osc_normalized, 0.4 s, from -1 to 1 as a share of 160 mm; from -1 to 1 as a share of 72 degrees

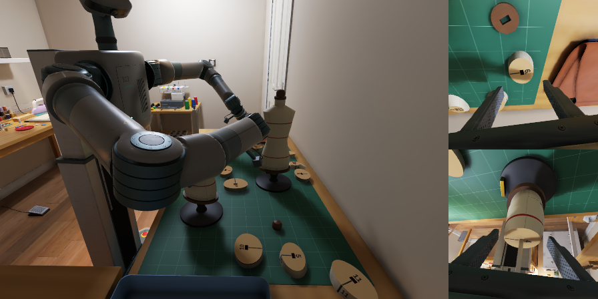R 387 -154 160, -70 18 -70, -25 -97 0, 103. L 585 444 70, 53 14 -84, -27 96 0, 84. Base. Camera 563 -780 528, -13 91 -40, 99 13 -2

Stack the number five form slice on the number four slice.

[0.183, -0.061, 0.122, 0.002, -0.005, 0.028, -0.61, 0.000, 0.000, 0.000, 0.000, 0.000, 0.000, -0.32, 0.000, 0.000, 0.000]
